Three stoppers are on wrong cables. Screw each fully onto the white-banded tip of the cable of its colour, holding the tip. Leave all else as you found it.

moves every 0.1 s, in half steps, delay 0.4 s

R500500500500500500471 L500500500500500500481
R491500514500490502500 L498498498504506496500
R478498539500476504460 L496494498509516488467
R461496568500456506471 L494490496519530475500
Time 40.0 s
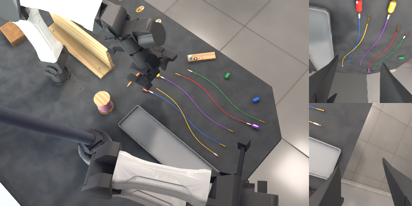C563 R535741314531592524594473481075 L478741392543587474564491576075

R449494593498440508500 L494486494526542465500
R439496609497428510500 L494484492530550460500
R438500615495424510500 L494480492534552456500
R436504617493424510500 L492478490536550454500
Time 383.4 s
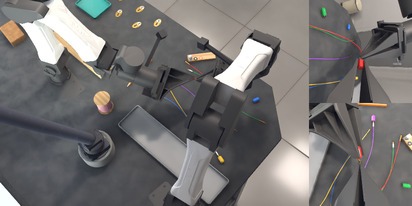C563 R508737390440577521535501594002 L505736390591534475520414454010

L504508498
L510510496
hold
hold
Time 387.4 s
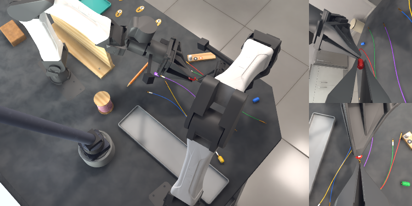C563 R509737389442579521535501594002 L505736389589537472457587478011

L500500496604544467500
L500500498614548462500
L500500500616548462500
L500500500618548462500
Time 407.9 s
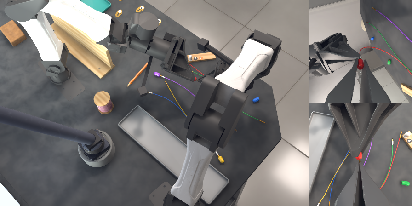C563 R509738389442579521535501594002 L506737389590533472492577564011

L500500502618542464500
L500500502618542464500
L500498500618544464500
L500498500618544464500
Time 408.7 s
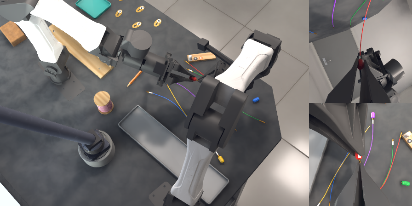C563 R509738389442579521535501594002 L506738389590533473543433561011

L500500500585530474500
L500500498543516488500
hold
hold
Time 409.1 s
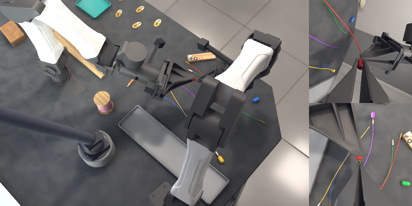C563 R509738389442579521535501594002 L506737390590532472529406484010

L500502498500502500509
hold
L500500498498500500517
L500500498466488510500
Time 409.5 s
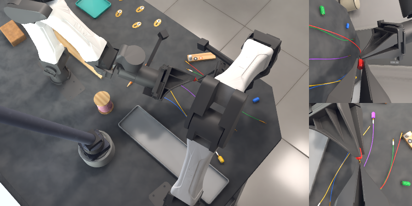C563 R509738389442579521535501594002 L506737390591533473518412456010

L500500498423474524500
L500500498393462531500
L498500496382458536500
L498500496380456538500
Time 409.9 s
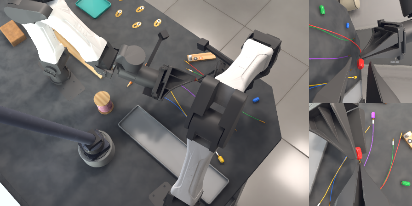C563 R509738389442579521535501594002 L506737390590533472519412457036

L498500494378456538500
L498500496380456536500
L498498496382458536500
L500498498382458536500
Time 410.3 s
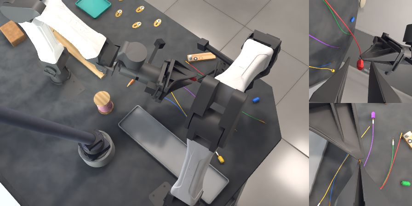C563 R509738389442579521535501594002 L506737389590532472540412526036

L500498498380458536500
L500496498380458536500
L500496498380458538500
L500496500380458538500
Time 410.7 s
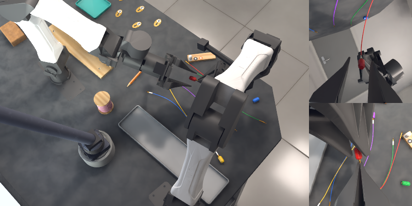C563 R509738389442579521535501594002 L506737389591532472538469587036

L500496500380458536500
L500498500382458536500
L502498502380456536500
L502498502380456536500
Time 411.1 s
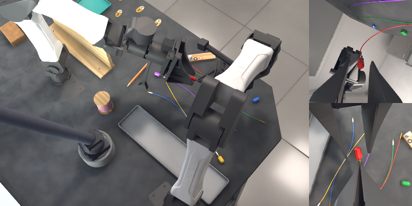C563 R509738389442579521535501594002 L506737389590533472504557582036

L502498502384458534473
L500498502415470524500
L500498502457486512500
hold
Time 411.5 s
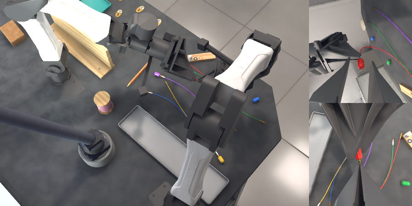C563 R509738389442579521535501594002 L506737389590533473474593525036

L500498498496500498497
L500498498498500498497
L500498500502500498497
L500498498533512488500
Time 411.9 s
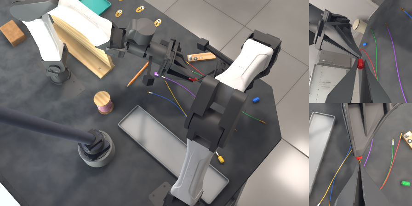C563 R509738389442579521535501594002 L506737389590533472460588476011

L500498498577528476500
L500498498607540469500
L500498498618544464500
L500500500620544462500
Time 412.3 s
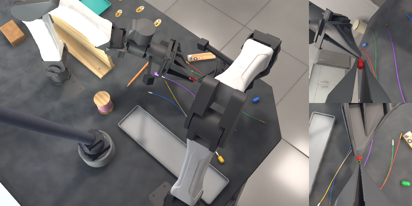C563 R509738389442579521535501594002 L506737389590532472462591482011

L500500500620542462500
L500500500620542464500
L498500500620542464500
L498500500620544464500
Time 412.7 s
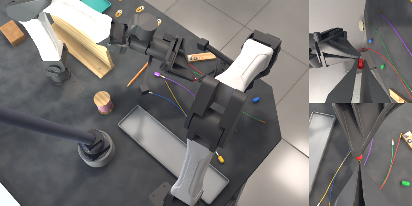C563 R509738389442579521535501594002 L506737389590533472488582555011

L498500500620544464500
L500500500620544464500
L500502502620544464500
L500500502620544464500
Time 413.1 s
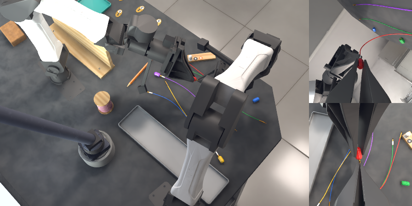C563 R509738389442579521535501594002 L506737389590532472523518596011

L500500500618544464500
L500500500618544464500
L500500500620544462500
L500498502620544462500
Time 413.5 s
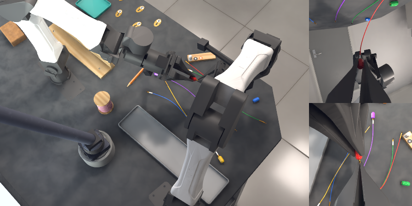C563 R509738389442579521535501594002 L506737389590533472541449576011

L500498502618542464500
L500500500585530474500
L500500498541516488500
hold
